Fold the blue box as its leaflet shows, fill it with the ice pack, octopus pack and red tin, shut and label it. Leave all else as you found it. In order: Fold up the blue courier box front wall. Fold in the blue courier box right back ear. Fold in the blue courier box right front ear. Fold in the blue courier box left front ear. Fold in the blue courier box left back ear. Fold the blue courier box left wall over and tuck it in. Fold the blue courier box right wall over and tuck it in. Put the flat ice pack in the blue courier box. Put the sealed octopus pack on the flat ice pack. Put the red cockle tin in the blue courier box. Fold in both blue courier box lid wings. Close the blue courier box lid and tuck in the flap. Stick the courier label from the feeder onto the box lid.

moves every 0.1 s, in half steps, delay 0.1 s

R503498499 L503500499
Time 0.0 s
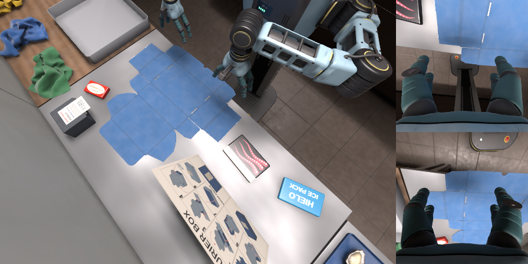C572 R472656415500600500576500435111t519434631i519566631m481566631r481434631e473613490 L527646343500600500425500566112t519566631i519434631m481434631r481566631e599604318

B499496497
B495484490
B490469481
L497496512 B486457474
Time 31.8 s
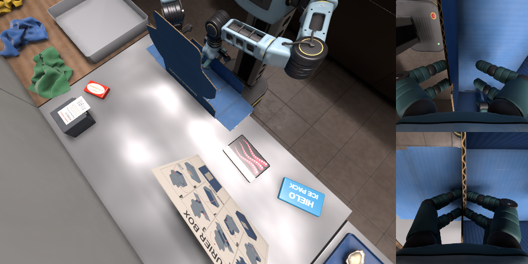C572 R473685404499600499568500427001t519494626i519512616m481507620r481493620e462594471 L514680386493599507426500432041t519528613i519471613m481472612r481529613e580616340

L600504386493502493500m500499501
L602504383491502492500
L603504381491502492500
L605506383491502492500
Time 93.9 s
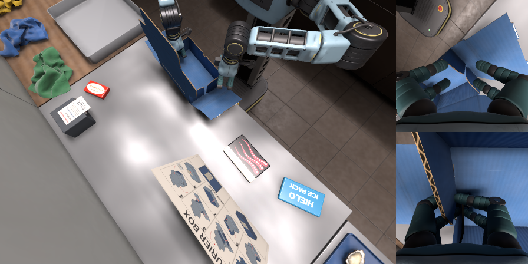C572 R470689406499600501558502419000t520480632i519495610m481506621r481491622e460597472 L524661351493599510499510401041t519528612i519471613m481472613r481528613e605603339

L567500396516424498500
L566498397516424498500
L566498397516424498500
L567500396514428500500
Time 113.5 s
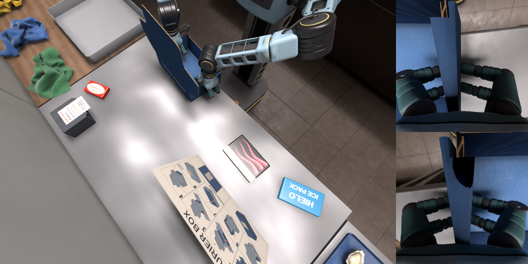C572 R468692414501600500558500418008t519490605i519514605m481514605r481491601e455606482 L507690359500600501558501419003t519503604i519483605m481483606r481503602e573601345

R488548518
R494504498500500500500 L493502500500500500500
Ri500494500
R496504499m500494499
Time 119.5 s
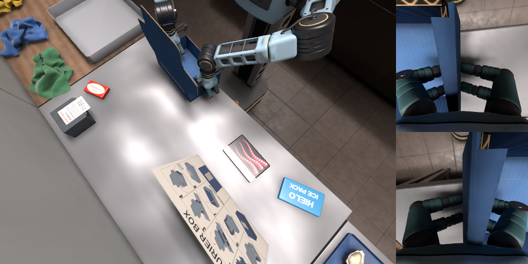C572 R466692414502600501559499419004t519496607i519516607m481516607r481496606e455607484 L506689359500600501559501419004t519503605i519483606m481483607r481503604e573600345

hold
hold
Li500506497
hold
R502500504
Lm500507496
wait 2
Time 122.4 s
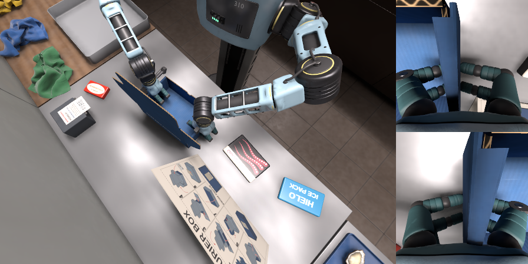C572 R448691353502600502577499437004t519496607i519516607m481516607r481496606e420606418 L501689309500600501577501436004t519503605i519482606m481482607r481503604e569600312

hold
R502498501500500500500t500502498i500494496m500494496r500506496 L502498501t500499499i500504498m500505497r500496498
R502494501t500501500i500498499m500498499r500502499 L502494501i500502499m500502499r500499499
R502486501t500499500i500501500m500501500r500499500 L502486501t500501500i500499500m500499500r500501500
R502474501t500497500i500503500m500503500r500497500 L502474501t500503500i500497500m500497500r500503500
R502456501t500495500i500505500m500505500r500495500 L501454503t500505500i500496500m500496500r500505500
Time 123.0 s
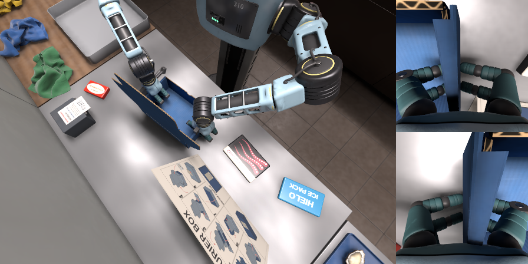C572 R448690353502600501577499436007t519494607i519518608m481518608r481495607e420606418 L501688309500600501577501436008t519505606i519481607m481481607r481505605e570599312

R503436502t500481501i500516509m500516509r500480502 L499430504t500519503i500482512m500483511r500520504
R504406501t500472512i500528523m500527523r500467514 L493396507t500529514i500469524m500470524r500535517
R507386500500498500500t500466521i500536522m500536522r500461523 L496374507500504500500t500535522i500463522m500463522r500542525
R494388506500486500500t500459520i500536514m500536514r500457520 L529390481500522500500t500542521i500467514m500467514r500544521
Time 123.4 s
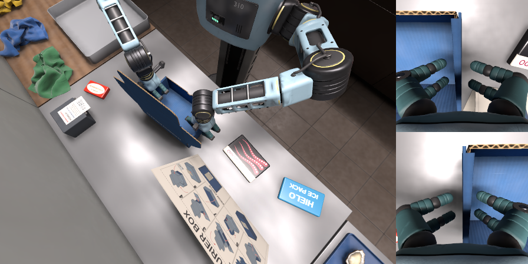C572 R449677353502600501577499437057t519468619i519542626m481542626r481468619e420601421 L500674309500600501576501436060t519531619i519455627m481456627r481532620e572594314

R474404514500472500500t500469513i500524505m500524505r500469513 L571424451500542500500t500532513m500482505r500534512
R451436523500454500500 L605456426500560500500m500489500
R436464527500440500500t500491500r500490500 L619472416500572500500t500509500i500496500
R427480533499430502500 L623478414498576499500e602520506
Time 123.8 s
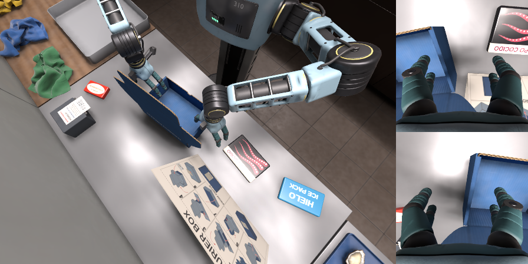C572 R443665355502600501589498454111t519437632i519566631m481565631r481437632e419599427 L512663300499600501557501418112t519564632i519435631m481436631r481565631e587593314

R425486536499426502500 L624484415499578497500
R422488534499424502500e490508544 L626498416498580499500m500499500
R418492532499424502500 L628512417499580497500
R415498527499426502500 L629522415498580499500
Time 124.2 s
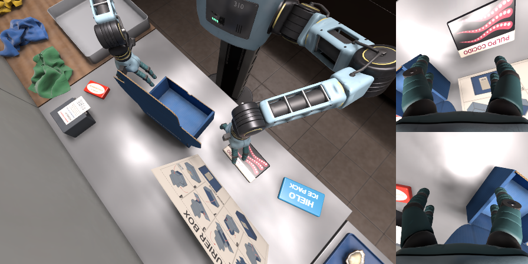C572 R430663361502600501600498493111t519435631i519566631m481566631r481435631e417601435 L531662286499600501517501401112t519566631i519434631m481434631r481566631e602598316

R411502525499426502500 L632528415497578498500
R407506524501426503500 L632528415497576498500
R406506526501424503500 L633528416497572498500
R401508523499424502500 L635528413498558499500
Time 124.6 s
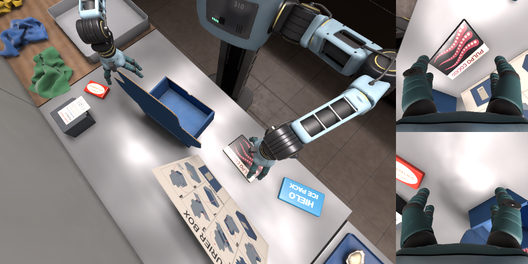C572 R416664364501600501594499533111t519434631i519566631m481566631r481435631e416604440 L551666273499600500475500403112t519566631i519434631m481434631r481566632e613605319

R396508519499424502500 L638528409498542499500
R389506515499424502500 L640530406499524497500
R385506510499426502500 L638530405
R386506508499428502500 L635528405
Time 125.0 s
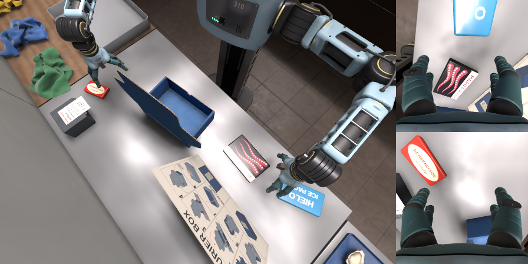C572 R399665367501600501573499568111t519434631i519566631m481566631r481435631e415606441 L573670258499600501458501409112t519566631i519434631m481434631r481566632e617609320

R392506507499432502500 L629526411
R409504507498444503500 L609520426497500498500
R429504505498456503500 L586516444
R456502504498472503500 L552510465
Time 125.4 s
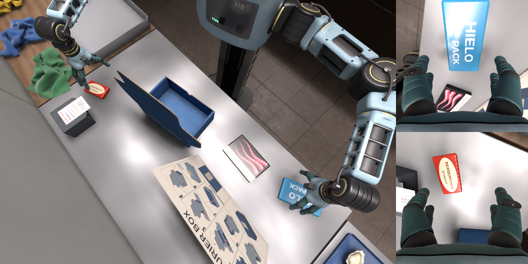C572 R383666368501600500547499588111t519434631i519566631m481566631r481435631e415608437 L590674245499600501457501410112t519566631i519434631m481434631r481566632e614611318

L528504483
hold
hold
L502500501
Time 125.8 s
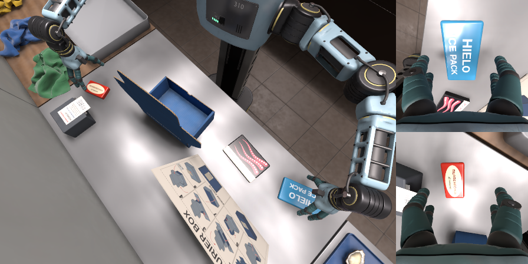C572 R380666368500600500541500591111t519434631i519566631m481566631r481435631e415608436 L594675243500600500458500409112t519566631i519434631m481434631r481566632e612612317

hold
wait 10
L501516506t500495500i500505500m500505500r500495500
L503536507
L503552507m500505500
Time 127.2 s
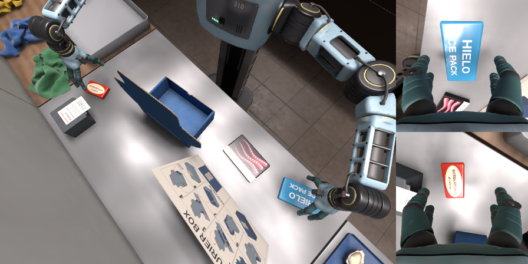C572 R380666368500600500541500591111t519434631i519566631m481566631r481435631e415608436 L594677243500600500458500409109t519562632i519437632m481437631r481563632e612613317

L502558504t500496499i500504499m500505500r500497499
L502556504t500496500i500504500m500505500r500497500
L501550503t500496500i500504500m500505500r500496500
L501534503t500495500i500505500m500505500r500496500
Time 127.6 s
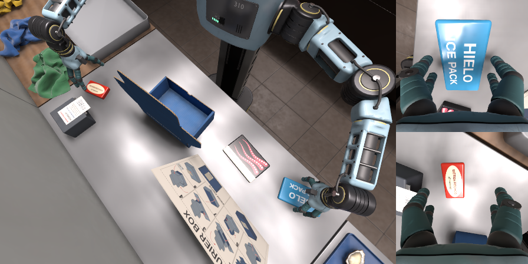C572 R380666368500600500541500591111t519434631i519566631m481566631r481435631e415608436 L594686243500600500458500409100t519557631i519441631m481443631r481559631e612615316

Lt500495500m500505500r500496500
Lt500495500i500504500m500504500r500496500
Lt500495500i500504500m500504500r500496500
L501498503500498500500t500501500i500504500m500505500r500496500
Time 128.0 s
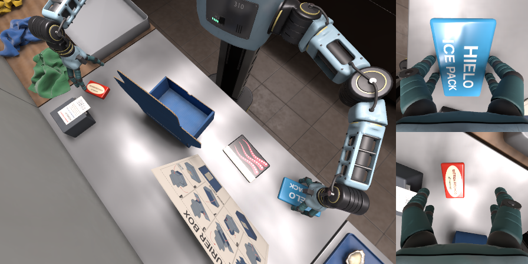C572 R380666368500600500541500591111t519434631i519566631m481566631r481435631e415608437 L594689243500600500457500409090t519552631i519446631m481447631r481554632e611616316

Li500504500r500496500
L501498503t500502500i500504500m500499500r500496500
Li500504500m500499500r500501500
Lt500496501i500505501m500506501r500495501
L501494503t500490501i500513501m500515501r500487501
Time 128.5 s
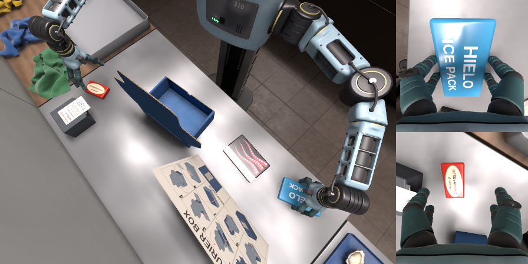C572 R380666368500600500541500591111t519434631i519566631m481566631r481435631e415608436 L594689243500600500458500409088t519554631i519449631m481449631r481553631e611616316

L503468499t500485501i500521501m500523500r500477501
L501440503500502500500t500485500i500522500m500523499r500477500
L469434528500504500500i500522500
L433442556500506500500t500487501
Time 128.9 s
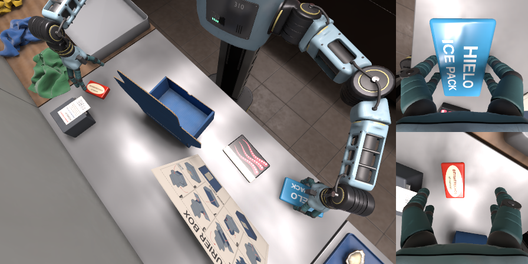C572 R380666367500600500541500591111t519434631i519566631m481566631r481435631e415608437 L594683243500600500458500409084t519551631i519450632m481451631r481551632e613614317

L398454584500510500500
L379460597500512500500
L369460605500512500500
L368460607500512500500
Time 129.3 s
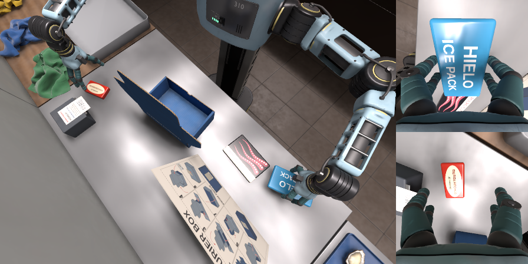C572 R380666368500600500541500591111t519434631i519566631m481566631r481435631e415608436 L577676257501600499453500412084t519551631i519450632m481451631r481551632e619613321

L367458609502512501500
L367460609502514501500e476474489
Re502492494 L366462607502514501500
L364464606502512501500
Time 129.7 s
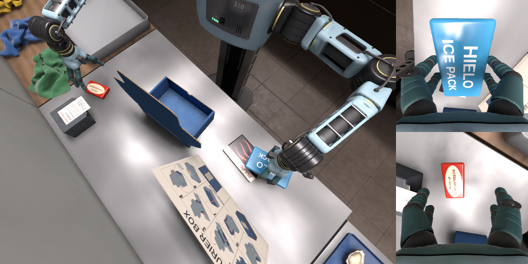C572 R380666368500600500541500591111t519434631i519566631m481566631r481435631e415608436 L556670273501600499447500415084t519551631i519450632m481451631r481551632e617609320

L364466606502512501500
L364468606502512501500
L364468606502512501500
L362468605502510501500
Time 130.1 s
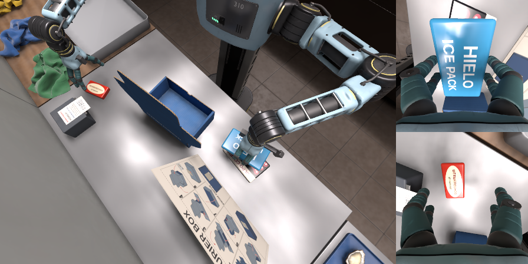C572 R380666368500600500541500591111t519434631i519566631m481566631r481435631e415607436 L534665289501600499442500419084t519551631i519450632m481451631r481551632e606604315

L362468605503510502500
L362470605503510502500e381464483
L359480603e371466491
L357490599
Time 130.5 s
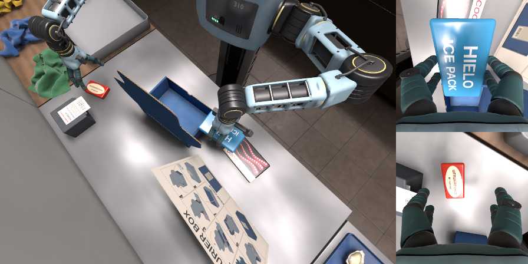C572 R380666368500600500541500591111t519434631i519566631m481566631r481435631e415607436 L513660305501600500438500422084t519551631i519450632m481451631r481551632e588598312

L352500596
L352508591501502503500
L356510589
L366510586
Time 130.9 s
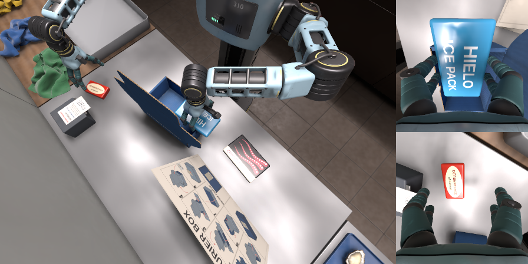C572 R380666368500600500541500591111t519434631i519566631m481566631r481435631e415607436 L490661319501600500437501423084t519551631i519450632m481451631r481551632e565596314

L386508573
L412506559
L446504538
hold
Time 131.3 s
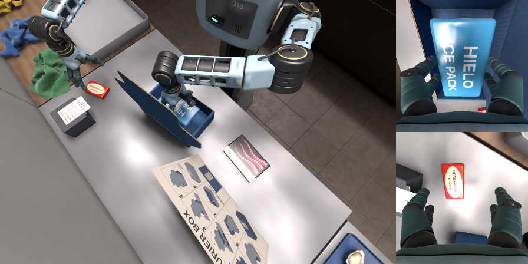C572 R380666368500600500541500591111t519434631i519566631m481566631r481435631e415607436 L474662329501600500436500423084t519551631i519450632m481451631r481551632e550598320

hold
hold
hold
L502498501
L502502501
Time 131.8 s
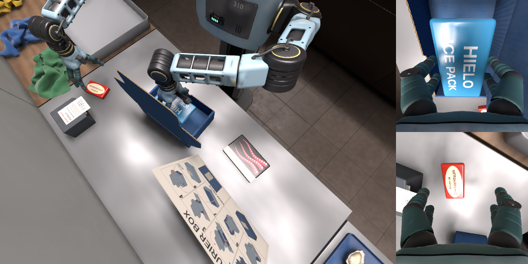C572 R380666368500600500541500591111t519434631i519566631m481566631r481435631e415607436 L472663330500600500436500423084t519551631i519450632m481451631r481551632e548598320

L503520499
L504544501
L504574501
L504594501
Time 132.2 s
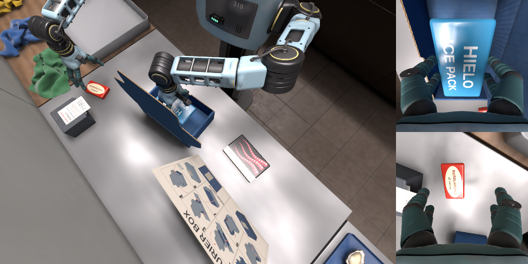C572 R380666368500600500541500591111t519434631i519566631m481566631r481435631e415607436 L472668330500600500437500423084t519551631i519450632m481451631r481551632e548601320

L504600501
L504594501e484540499
L503578502
L503558502
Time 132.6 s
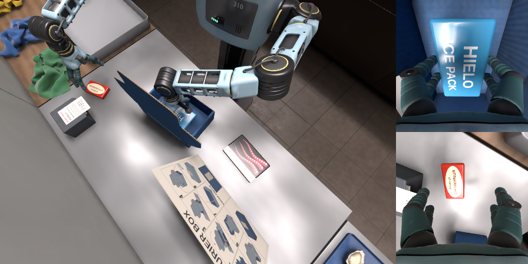C572 R380666368500600500541500591111t519434631i519566631m481566631r481435631e415607436 L473684329500600500436500423084t519551631i519450632m481451631r481551632e546607319

L503534502
hold
L503504499
hold
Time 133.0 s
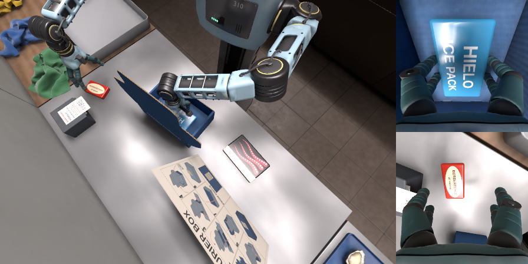C572 R380666368500600500541500591111t519434631i519566631m481566631r481435631e415607436 L473688330500600500436500423084t519551631i519450632m481451631r481551632e545609319

hold
L503500499t500493501i500511501m500511501r500489501
L503494499t500501500i500501500m500501500r500501500
L503472499t500502500i500498500m500498500r500502500
L502444501t500504500i500496500m500496500r500504500
L495404504t500505500i500493500m500493500r500505500
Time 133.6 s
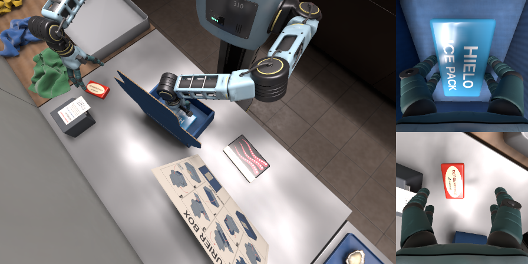C572 R380666368500600500541500591111t519434631i519566631m481566631r481435631e415607436 L473686329500600500436500423088t519553631i519449631m481449631r481553631e546608319

L496378507t500505500m500493500
L516374494500502500500t500503500m500495500
L550390476500504500500
L594426450501506498500
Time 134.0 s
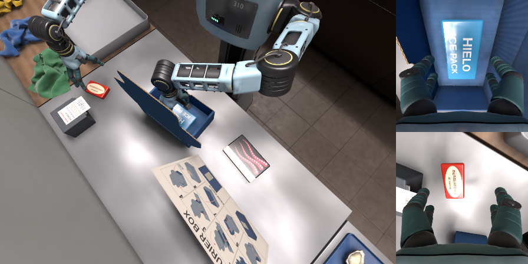C572 R380666368500600500541500591111t519434631i519566631m481566631r481435631e415607436 L473669329500600500436499423099t519558631i519443632m481442631r481558631e550600319

L625458432501510498500
L643478423501510498500
L648488416501512498500e640498474
L642500410501510498500
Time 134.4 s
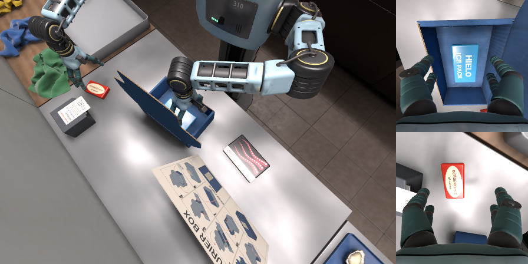C572 R380666368500600500541500591111t519434631i519566631m481566631r481435631e415607436 L491661319499600500433499426099t519558631i519442631m481442631r481558631e570597313

L633514401499510497500
L626526391499508497500
L623534388499510497500
L626540391501510498500
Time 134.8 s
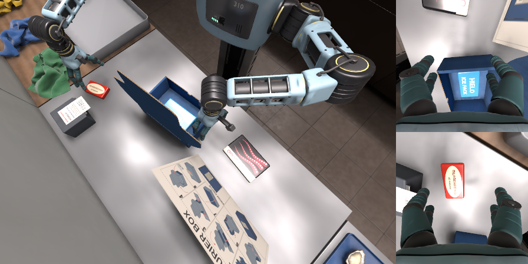C572 R380666368500600500541500591111t519434631i519566631m481566631r481435631e415607436 L511663303499600500429500430099t519558631i519442631m481442631r481558631e589601312

L631544402498512499500e595536513
L632548415498514499500e589530518
L628550427498516499500
L610544444499514497500
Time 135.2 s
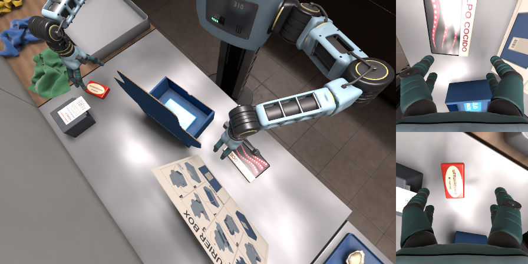C572 R380666368500600500541500591111t519434631i519566631m481566631r481435631e415607436 L531669287499600500424500435099t519558631i519442631m481442631r481558631e604606314

L587534457499512497500
L554522473
hold
hold
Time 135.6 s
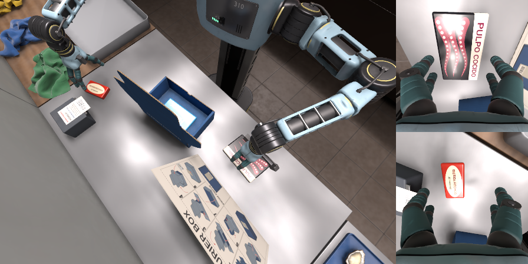C572 R380666368500600500541500591111t519434631i519566631m481566631r481435631e415607436 L543675280500600500420500440099t519558631i519442631m481442631r481558631e611609316

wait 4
L501498503
hold
hold
L503498502t500502499i500497499m500498499r500502499
Lt500512497i500488497m500489497r500512497
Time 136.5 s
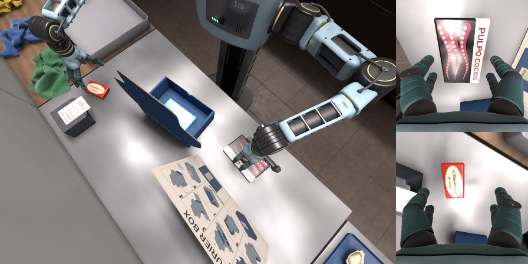C572 R380666368500600500541500591111t519434631i519566631m481566631r481435631e415607436 L544675280501600500420500440100t519558631i519442631m481442631r481558631e611609317

Lt500525490i500475490m500475490r500525490
Lt500529486i500468484m500468484r500532484
Lt500525485i500473484m500473484r500527484
Li500483488
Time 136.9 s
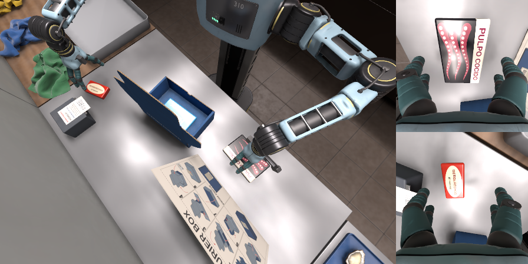C572 R380666368500600500541500591111t519434631i519566631m481566631r481435631e415607436 L544675280501600500420500440112t519584621i519417622m481417622r481583622e611609317

Lt500507494
Lt500502498
hold
hold
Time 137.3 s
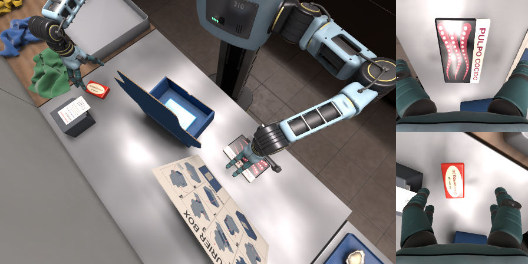C572 R380666368500600500541500591111t519434631i519566631m481566631r481435631e415607436 L544675280501600500420500440112t519595613i519406613m481406613r481594613e611609317

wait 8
R501510498t500506500i500495500m500495500r500505500 L501506503t500494504i500505504m500505504r500495504
R501522496 L501512503
R500534493r500505500 L501518503
R498540492t500505500i500496500m500496500r500505500 L502520504t500494503i500505503m500505503r500496502
R497544491t500505500i500496500m500496500r500505500 L502522504t500494503i500505503m500505503r500496502
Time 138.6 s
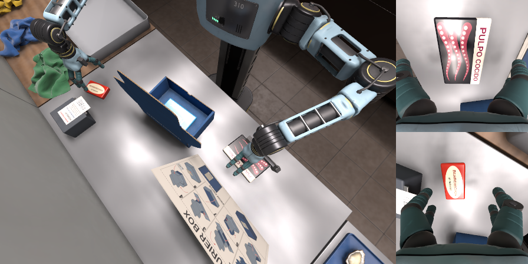C572 R380670367500600500541500591104t519440631i519561631m481561632r481440631e415609435 L544677280501600500420500440112t519587618i519410617m481410617r481590617e611610316

R497550491t500505500i500496500r500505500 L502522504t500494503i500505502r500496502
R497550491t500505500i500496500m500497500r500505500 L502522504t500494504i500505503m500505503r500494503
R498550489t500505500i500496499m500497499r500505500 L501522503t500494504i500506503m500505503r500494503
R497546491t500505500m500497499r500505500 L501524503i500505504m500505503r500495504
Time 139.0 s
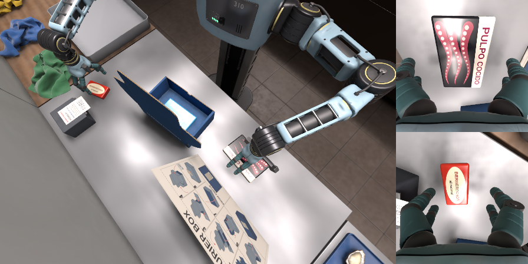C572 R379678365500600500541500591093t519447631i519557632m481557632r481446631e415612432 L544680281501600500420501440112t519579623i519417620m481416620r481584620e611611316

R498542492t500505500i500496500m500497500r500505500 L501524503t500496503i500505504m500504503r500494504
R497538493t500505500i500495500m500495500r500505500 L502522501t500496503i500505504m500504503r500495504
R497534493t500505500i500495500m500495500r500505500 L502520501t500496503i500507504m500505503r500493504
R499532494t500505500i500495500r500505500 L502518501t500495503i500507505m500507505r500494504
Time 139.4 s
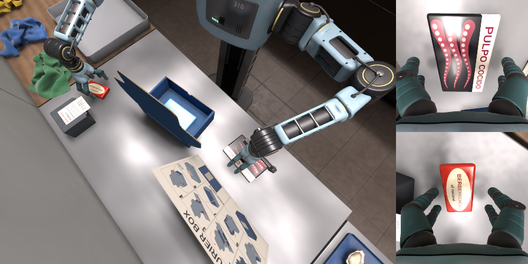C572 R379684363500600500541500591083t519453631i519552631m481553631r481451631e416615429 L544684281501600500420501440112t519574626i519422624m481421623r481578624e610612316

R499528494t500505500i500495500m500495500r500505500 L502518501t500495503i500507504m500507504r500494503
R501520496t500505500i500495500m500495500r500505500 L502518501t500495503i500506503m500506504r500495503
Rt500505500i500495500m500495500r500505500 L502516501t500495503i500507504m500507504r500495503
Rt500505500i500495500m500495500r500505500 Lt500495501m500506503
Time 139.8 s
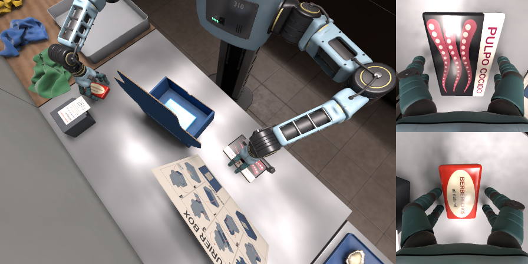C572 R378689362500600500541500591071t519459631i519547631m481547631r481456631e416616427 L544687281501600500420501440112t519568630i519430629m481428628r481571628e610613316

Rt500505500i500495500m500495500r500505500 Lt500494501i500505502m500506503r500496503
Rt500505500i500495500m500495500r500505500 Lt500495500i500506501m500506502r500495502
Rt500505500i500495500m500495500r500505500 Lt500501500i500505500r500495501
Rt500505500i500495500m500495500r500505500 L502500504i500502500m500505501r500494501
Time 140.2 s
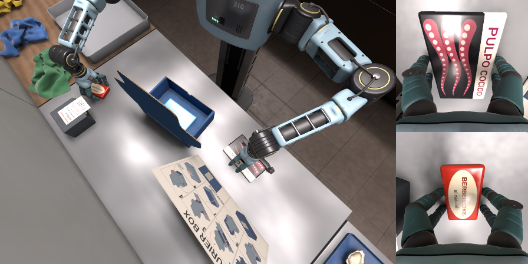C572 R378689362500600500541500591061t519464631i519541631m481542631r481461631e416616427 L544688281501600500420501440111t519563631i519436631m481434631r481567631e609613315

Rt500499500i500499500m500495500r500505500 Li500499500m500505500r500495500
Rt500499500m500499500r500505500 Lm500505500r500499500
Rt500502500i500497500m500497500r500503500 Lt500496502i500506502m500504502r500495502
Rt500509499i500488499m500489499r500511498 Lt500490503i500515503m500512504r500486504
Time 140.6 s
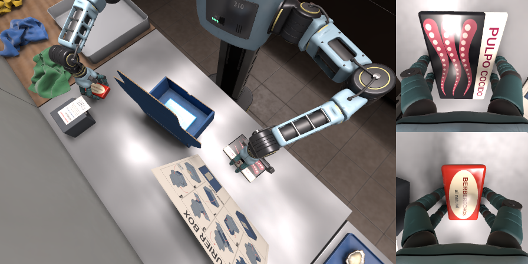C572 R378689362500600500541500591060t519464631i519541631m481540631r481465631e416616427 L544689281501600500420500440112t519565631i519436631m481438631r481564631e610613316

R501494503t500514498i500480498m500480498r500519497 Lt500484504i500524504m500521505r500477505
R500472507t500515497i500477497m500477497r500522495 Lt500485503i500523503m500523504r500476504
R504446515 L502496501m500523504
R535432523500504500500 L504474498i500523504r500477504
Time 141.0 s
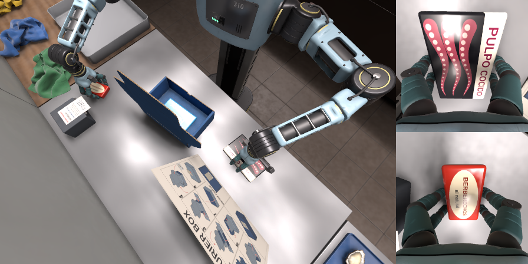C572 R378686363500600500541500591056t519467631i519539631m481539631r481466631e416615429 L544688281500600500420500440107t519562632i519439632m481439632r481562632e610613316

R572430533500508500500 L503450499m500522504
R608432541500514500500r500520496 L485428519499498502500r500478504
R629434548501516498500 L463418545499496502500
R641434551501518498500 L439414570500494500500e477464494
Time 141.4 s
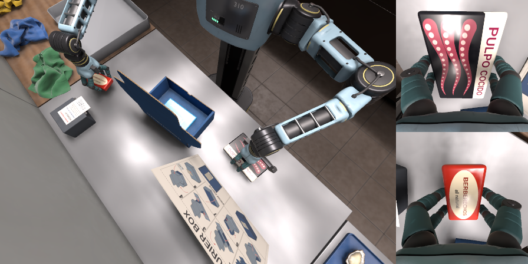C572 R391675368499600500546501589056t519467631i519539631m481539631r481466631e414610441 L542680283500600500421500439107t519562632i519439632m481439632r481561632e611611316

R646434552499520497500 L424412584500494500500e459456489
R646434552501520498500 L417410591500494500500
R644434551501520498500e508482549 L414412596500492500500
R640436550502518497500 L407428599500490500500
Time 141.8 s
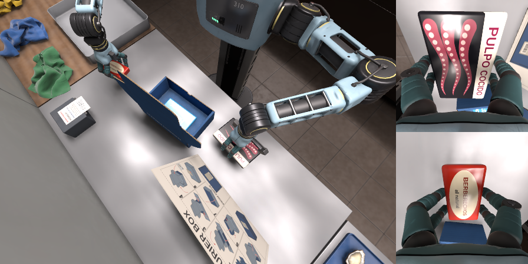C572 R414665375499600499556501583056t519467631i519539631m481539631r481466631e415608453 L530666296500600499423500436107t519562632i519439632m481439632r481561632e604604315

R632440547502518497500 L399448604500488500500
R610450540502514497500 L391476605502486501500
R585462531501512498500 L386494606502484501500
R554474519 L384506608502482501500e375476496
